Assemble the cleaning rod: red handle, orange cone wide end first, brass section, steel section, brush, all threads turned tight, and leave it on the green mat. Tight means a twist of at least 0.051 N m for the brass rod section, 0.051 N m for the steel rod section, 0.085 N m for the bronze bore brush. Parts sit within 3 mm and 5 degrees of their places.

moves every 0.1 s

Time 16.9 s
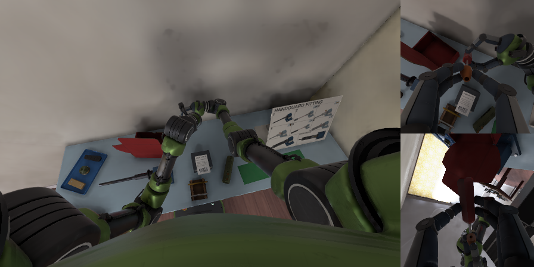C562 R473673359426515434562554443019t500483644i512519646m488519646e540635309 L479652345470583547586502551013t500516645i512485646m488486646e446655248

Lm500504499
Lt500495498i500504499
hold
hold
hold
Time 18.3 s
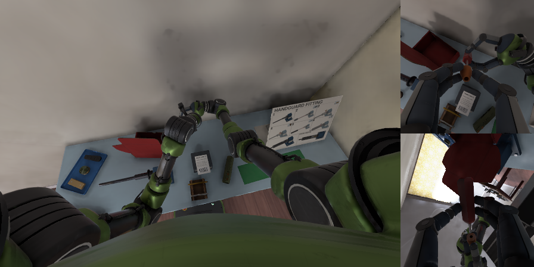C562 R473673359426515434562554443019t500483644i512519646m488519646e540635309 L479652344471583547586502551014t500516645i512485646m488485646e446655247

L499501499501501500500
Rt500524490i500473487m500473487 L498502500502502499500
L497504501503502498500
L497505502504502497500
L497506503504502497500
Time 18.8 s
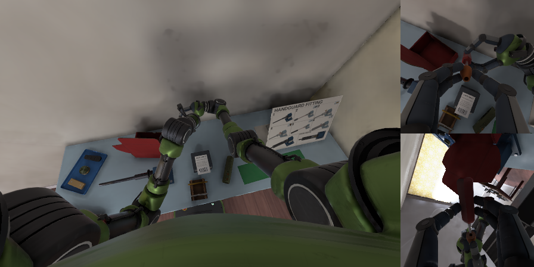C562 R473673359426515434562554443019t500482644i512518646m488518646e539635309 L478653345473582550587499549014t500516645i512485646m488485646e444656245

L497506503503502498500
L497506503
L498505502
L499506502
L499505501
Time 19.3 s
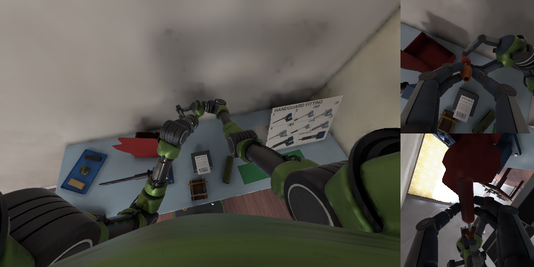C562 R473673359426515434562554443019t500482645i512518646m488518646e540635309 L478656347475581553588496547014t500516645i512485646m488485646e443656242

L499503501
L499501500
hold
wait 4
L500501499
L499502500
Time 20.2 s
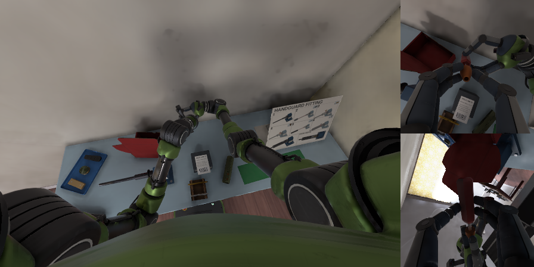C562 R473673359426515434562554443019t500482645i512518646m488518646e540635309 L477657347475581553588496547014t500516645i512485646m488485646e442656242

L498504501
L498505502
L497507503
L497508504
L497508504500501499500
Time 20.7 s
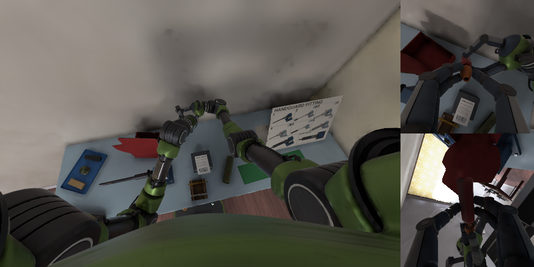C562 R473673359426515434562554443019t500482645i512518646m488518646e540635309 L476660349475581553588496547014t500516645i512485646m488485646e442656242

L498507504t500497499i500504499m500503499
L498505503t500499500i500501500m500501500
L499504501500500500500t500501500i500499500m500499500
L499502500t500502500i500498500m500498500
Lt500503500i500496500m500496500
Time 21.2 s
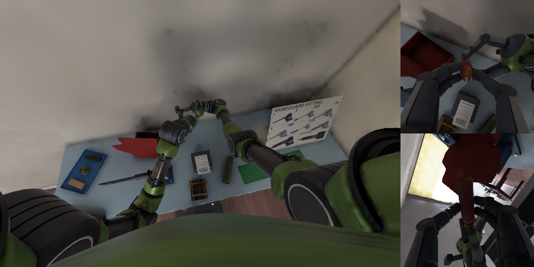C562 R473673359426515434562554443019t500482645i512518646m488518646e540635309 L476662350476582553588495547017t500518645i512484646m488484646e442656242

Lt500504500i500495500m500495500
Lt500504500i500495500m500495500
Lt500503500
Lt500502500
L501498498
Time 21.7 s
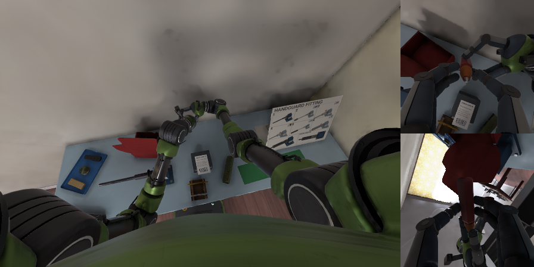C562 R473673359426515434562554443019t500482645i512518646m488518646e540635309 L475663351476582553588495547027t500523645i512478646m488478646e442656242

L501496497t500501500
L502493495
L503489492
L504485489
L506481487
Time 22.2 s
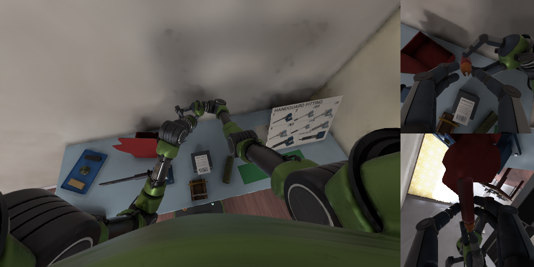C562 R473673359426515434562554443019t500482645i512518646m488518646e540635309 L476659349476582553588495547028t500523645i512478646m488478646e442656242

L506479486
L506480487
L504484489
L503489492
L502493494
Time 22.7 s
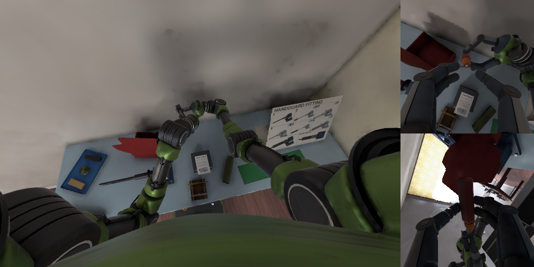C562 R473673359426515434562554443019t500482645i512518646m488518646e539635309 L479652344476582553588495547028t500523645i512478646m488478646e443656243

hold
hold
hold
B499500500
B495497500
B486491500
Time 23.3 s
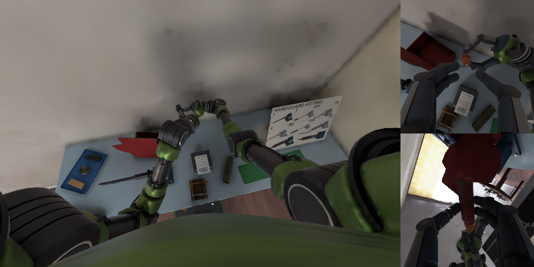C562 R473673358426515434562554443019t500482645i512518646m488518646e540635308 L479651343476582553588495547028t500523645i512478646m488478646e444656242

B477485500
R504497494500500501500 B468480500
B460475500
B454471501
B449468501
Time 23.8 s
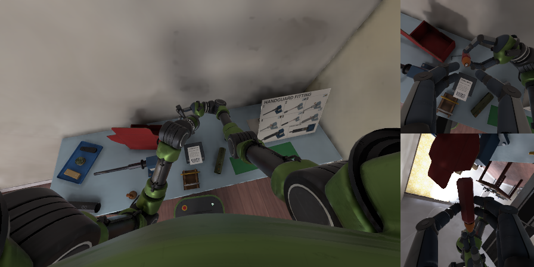C562 R479674353427515433563554444019t500482645i512518646m488518646e546636304 L485651338476582553588495548028t500523645i512478646m488478646e450656237

B446467500
B445466500
B446466501
B448467501
B452470500
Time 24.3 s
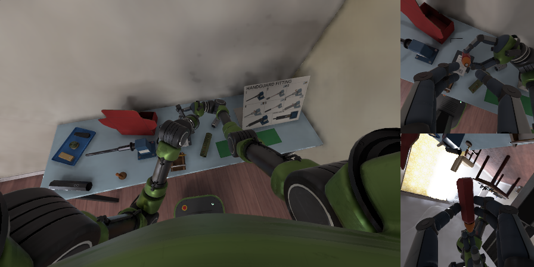C562 R476673355426515434562554443019t500482645i512518646m488518646e545635303 L482651340476582553588495547028t500523645i512478646m488478646e448655237

B457473500
B463477500
B471482500
B480488500
B490494500
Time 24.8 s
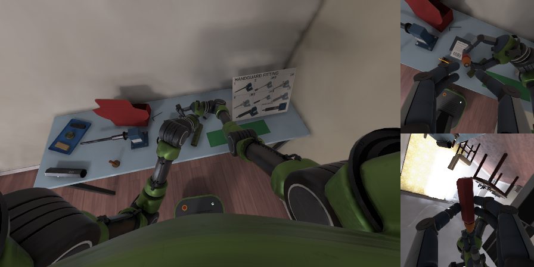C562 R475672359427515433562555444019t500482645i512518646m488518646e541634312 L481650344475581553588496548028t500523645i512478646m488478646e446655244

hold
hold
hold
hold
hold
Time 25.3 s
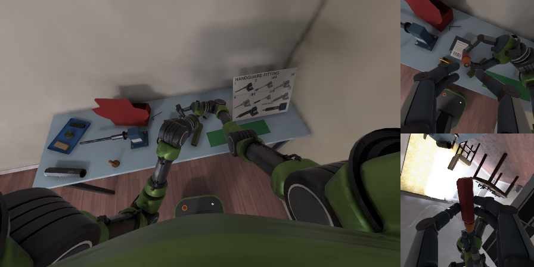C562 R476672359427515433563554444019t500482645i512518646m488518646e543634310 L482650344476582552588495548028t500523645i512478646m488478646e448655242

hold
hold
hold
hold
L499500498500502501500m500499500
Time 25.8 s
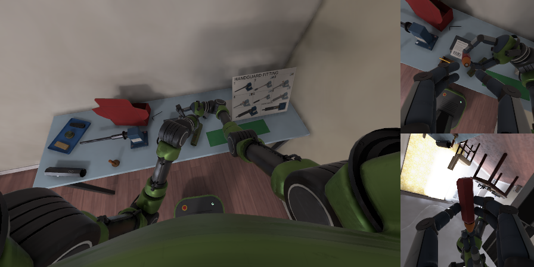C562 R475672359427515433563554444019t500482645i512518646m488518646e542634311 L481650344476582552588495548028t500523645i512478646m488478646e447655244

R500499499 L500500494499504501500t500495499i500504499m500504499
R501499499 L501500489498507503500t500498500i500502500m500502500
R502499500 L502501485497510504500t500493498i500506499m500505499
R503500501 L502502483497514506500t500501501i500499501m500499501
R504500502500501500500 L500504481496517508500m500499501
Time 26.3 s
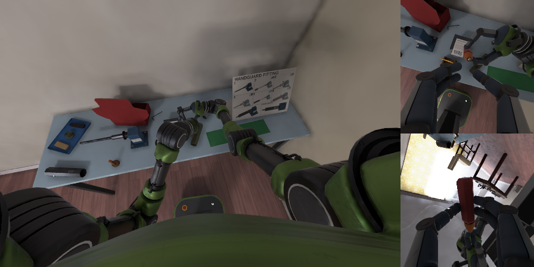C562 R476672360427515433562554444019t500482645i512518646m488518646e542633312 L482651340478582553593501538020t500519644i512482646m488481646e446655241

R504501502 L498508483495519509500i500498501
R505500502 L496511484495520510500i500499500
R506500502 L493515488495520511500
R507499501 L491519491496520511500
R508499501 L488524496496520512500
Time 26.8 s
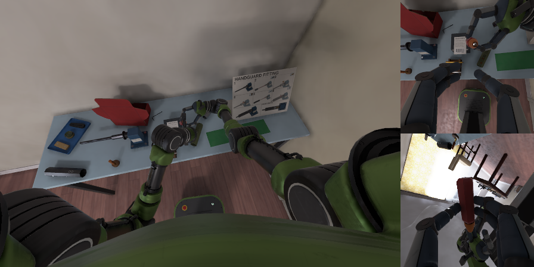C562 R478673361427515434562554443019t500482645i512518646m488518646e543632314 L480656334481582553598517509025t500521646i512480647m488480647e444655237

R509499500 L485528499496520512500
R509499500 L482533503495520512500
R510498500500501500500 L480536505495520512500
R510498500 L479539506495520512500
R510497499 L478540507496520512500
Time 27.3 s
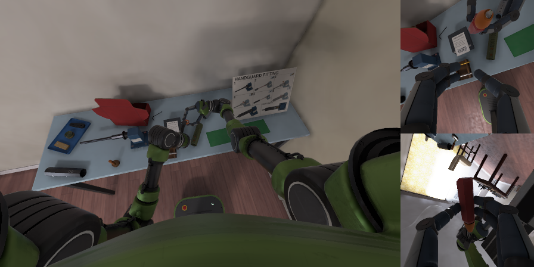C562 R482673362426515434562554443019t500482645i512518646m488518646e545632313 L472670336482583553591534478025t500521646i512480647m488480647e443655235

R510497499 L478540507496520511500
R509497499 L478539508496521511500
R509497500 L479537508496521510500
R508496500 L480536508496521510500
R508496500 L481535509497521510500
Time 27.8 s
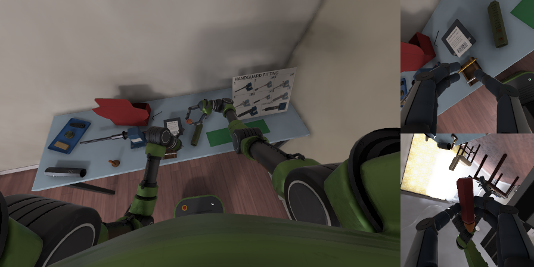C562 R486672362426515434561554443019t500482645i512518646m488518646e547633313 L464686339485583553576544452025t500521646i512480647m488480647e444655236

R507496500 L482534509497521510500
R507497500 L482533509496521510500
R508497500 L482533510496521510500
R508497499 L481533510496521510500
R508497499 L480534510495521510500
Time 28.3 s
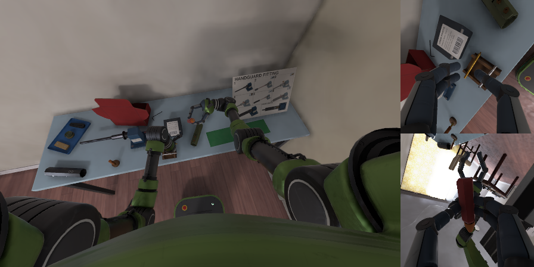C562 R489671363426515434561554443019t500482645i512518646m488518646e549633313 L456701344490584553549550429025t500521646i512480647m488480647e445655242

R508497499 L479533509495520510500
R508497499 L480532507495519510500
R507498499 L482527505496516508500
R506498498 L486522503496513506500
L490514502497509504500
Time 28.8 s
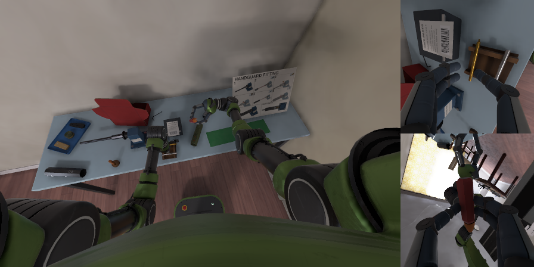C562 R493670363426515434561554443019t500482645i512518646m488518646e550634312 L447716347493587549519549415025t500521646i512480647m488480647e445654248

R502499498 L494509501498505503500
R501499498 L497504500
hold
hold
L500499499500500500500
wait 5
L500499500
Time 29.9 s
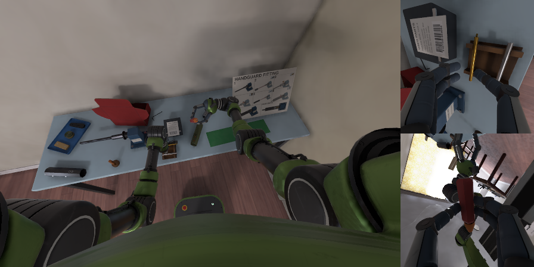C562 R493671363426515434562554443019t500482645i512518646m488518646e550634312 L445718348493588547513548413025t500521646i512480647m488480647e445654250

hold
hold
hold
L500503499
L500507500
L500513501
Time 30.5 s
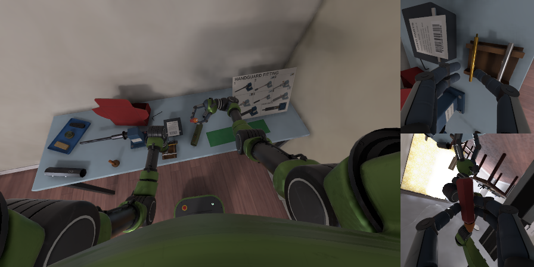C562 R493670363426515434562554443019t500482645i512518646m488518646e550634312 L445719348493588547513548413025t500521646i512480647m488480647e445654251

L499517503
L499520503
L499521504
L500519503
L500516503t500495500i500504500m500504500
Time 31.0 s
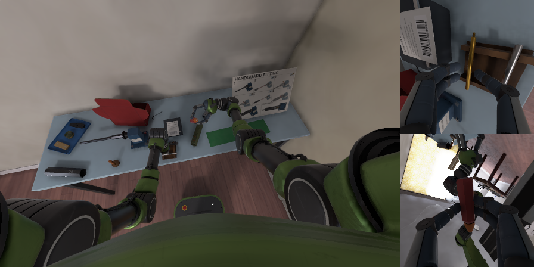C562 R493670363426515434562554443019t500482645i512518646m488518646e550634312 L445728350493588547513548413025t500521646i512480647m488480647e445654254

L500512501i500505500m500505500
L500508501t500494500i500505500m500505500
Lt500494500i500505500m500505500
Lt500495500i500505500m500505500
Li500505500m500505500
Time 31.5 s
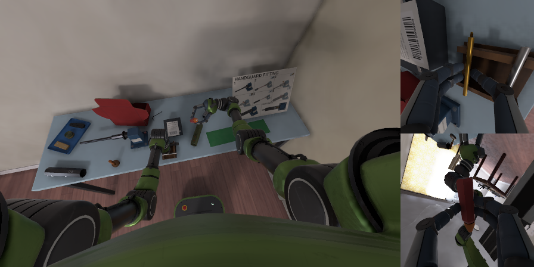C562 R493670363426515434562554443019t500482645i512518646m488518646e550634312 L445731351493588547513548413011t500514646i512486647m488486647e445653255

Lt500492497i500506498m500506498
Lt500486493i500510495m500510495
Lt500485492i500511495m500511495
Lt500487494i500509496m500509496
Lt500486493i500512495m500512495
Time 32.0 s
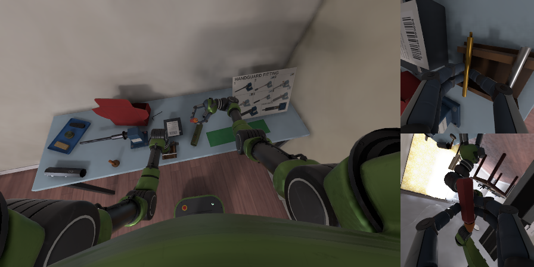C562 R493671363426515434562554443019t500482645i512518646m488518646e550634312 L445731351493588547513548413004t500510644i512489646m488489646e445653255

Lt500484492i500513494m500514494
Lt500483492i500514494
L500497498m500515494
L500495498
L500490496
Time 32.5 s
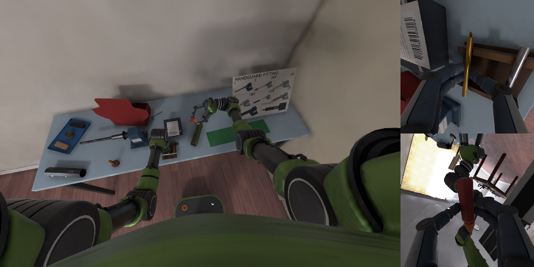C562 R493670363426515434562554443019t500482645i512518646m488518646e550634312 L445731351493588547513548413003t500509644i512489646m488489646e445653255

Rt500526488i500475488m500475488 L500484495t500484492
R500498498501500500500 L502477493501501499500
R500498499 L505472491503502498500
R500499500502501501500 L508471491505504496500
R500499501503502502500 L512471491508505493500
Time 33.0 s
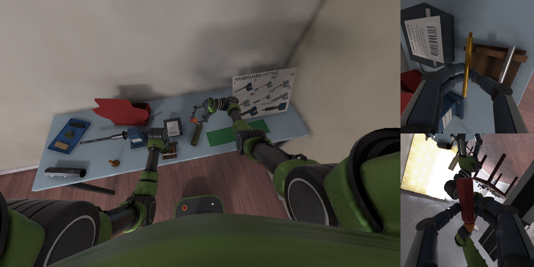C562 R493670363426515435561555443019t500482644i512518646m488518646e550634312 L447721348496587550513550414003t500509644i512489646m488489646e445654249

R500499501504502503500 L515474492510506490500
R499498502504503503500 L519476492512508488500
R499498502505503503500 L521477494514509486500t500485493m500514494
R499498503505503503500 L522477495516509485500
R500499502506503503500 L522477496516509485500
